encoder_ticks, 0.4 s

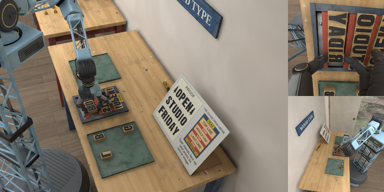R joints -13 103 -47 134 133 71 -96, 278 -256 907, 3 -1 -100, 80 -60 3, 47, tips 0 -37 176, 30 111 167, 0 34 178, -30 111 168. Torso joints 861. Base. Camera -603 -1003 2139, 64 31 -71, 49 -87 5
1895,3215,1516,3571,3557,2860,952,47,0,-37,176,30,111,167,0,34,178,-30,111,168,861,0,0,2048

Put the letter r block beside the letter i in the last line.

1894,3206,1510,3580,3549,2863,951,51,0,-39,176,30,111,167,0,35,178,-30,111,168,861,0,0,2048
